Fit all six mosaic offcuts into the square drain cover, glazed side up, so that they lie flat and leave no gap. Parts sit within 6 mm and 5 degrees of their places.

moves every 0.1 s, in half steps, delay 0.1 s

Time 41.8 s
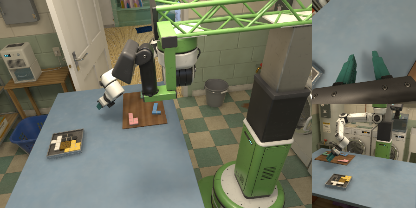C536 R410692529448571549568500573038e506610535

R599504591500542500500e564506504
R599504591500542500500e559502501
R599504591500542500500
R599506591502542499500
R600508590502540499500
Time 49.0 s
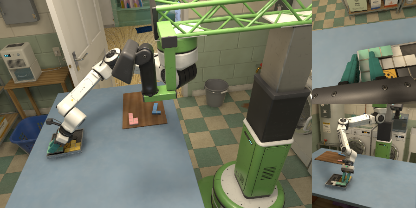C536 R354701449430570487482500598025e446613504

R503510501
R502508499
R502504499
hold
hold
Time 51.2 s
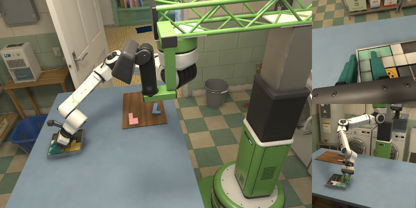C536 R355701450430570488482500598032e448613506

R566466566501506497500e548462552
R585474579501506497500e567470561
R593482583500506496500e578476563
R598486580500508496500e581480555
R602492579500508496500e587478553
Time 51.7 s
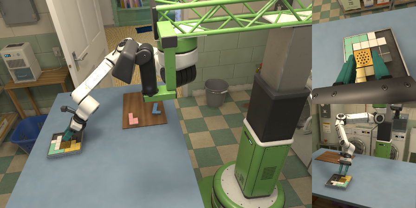C536 R374694468431572492488499599038e468604523

R604494574498508496500e591480547
R603496572498506496500e593480541
R607498570500506496500e597482535
R608498568501508497500e606490530
R611498564501508497500e618500524
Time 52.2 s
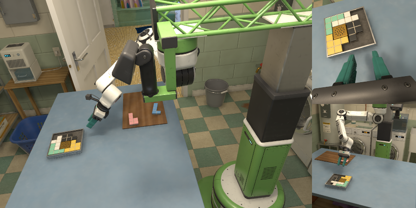C536 R399693485433574496494500600038e490599533

R612502562500506496500e628508516
R613502559500506496500e630506506
R614504555498506496500e626500495
R615504552498506496500e616490487
R617506551500508496500e608478479
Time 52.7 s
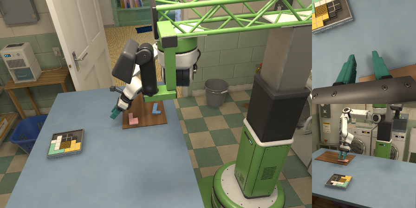C536 R432693503435576500501500600038e533598534

R618506549501506497500e597470473
R619508546499506498500e596466466
R620508543498506496500e582462464
R619510541500506496500e562454466
R615514537500506496500e546454470
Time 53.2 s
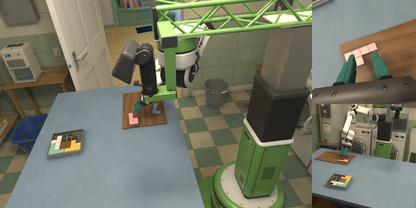C536 R463695515438578504507500600038e558587525

R607516533499506498500e532466474
R586518525499504498500e525480481
R562520518499502498500
R532512510499502498500
hold
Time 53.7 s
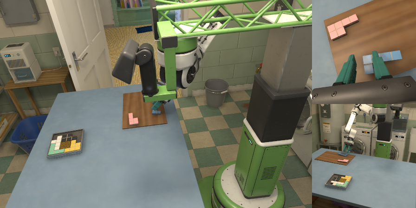C536 R485699522439579507511500599038e565581519

R503500501
R502500499
hold
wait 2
R500502500
hold
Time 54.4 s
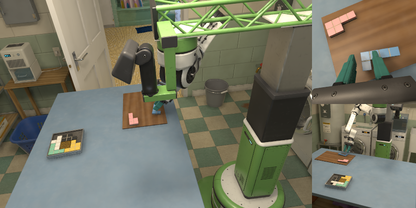C536 R485699521440580507511500599038e565582519

hold
hold
R505516502501500502500
R505532502
R504536500
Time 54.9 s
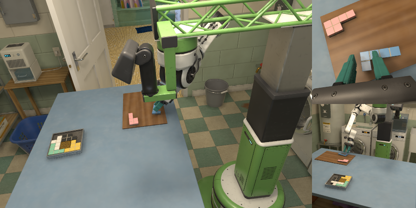C536 R485703522439579507511500599038e566586519

R504530498500500500462
R504518500
R503508501
hold
hold
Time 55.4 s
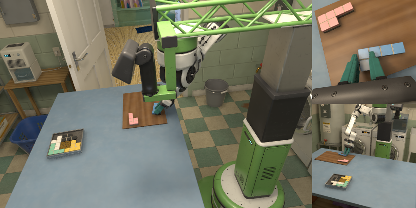C536 R486707522439579507511500599025e567590520

hold
hold
R500480500500502500500
R490460498500504500500
R458454487500510500500
R422462478501520502500e513552499
